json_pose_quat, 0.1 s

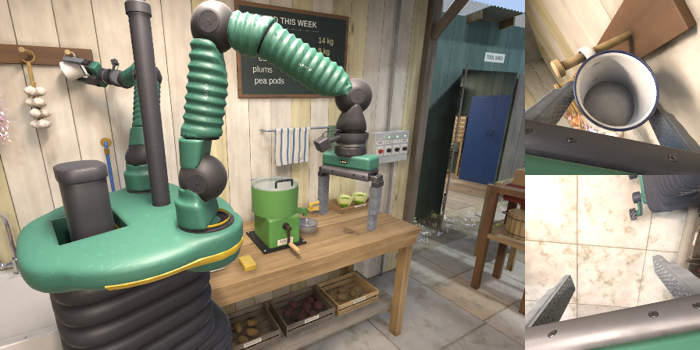R 284 -432 1401, 0 0 -100, 0 100 0, 110. L 3 827 1831, -63 75 20, 46 56 -69, 99. Base. Camera -230 -722 1643, 65 72 -25, 74 -67 -2
{"right": {"position": [0.284, -0.432, 1.401], "rotation": [0.001, 0.000, -1.000, 0.001], "gripper": 0.110}, "left": {"position": [0.003, 0.827, 1.831], "rotation": [0.774, -0.466, -0.427, -0.038], "gripper": 0.099}, "base": [0.000, 0.000, 0.000]}

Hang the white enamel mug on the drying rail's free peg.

{"right": {"position": [0.284, -0.433, 1.400], "rotation": [0.001, 0.000, -1.000, 0.000]}, "left": {"position": [0.030, 0.792, 1.822], "rotation": [0.775, -0.464, -0.427, -0.039]}, "base": [0.000, 0.000, -0.001]}
